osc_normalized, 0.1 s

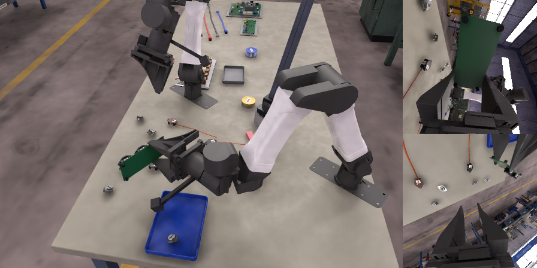R 302 -173 205, 53 -3 -85, 70 59 41, 31. L 427 -63 126, -1 -100 -1, 0 -1 100, 59. Camera 728 402 676, -53 -52 -67, -70 72 -1

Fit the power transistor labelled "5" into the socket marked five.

[-0.061, -0.092, -0.059, -0.006, -0.015, -0.144, 0.17, 0.000, 0.000, 0.000, 0.000, 0.000, 0.000, -0.31]
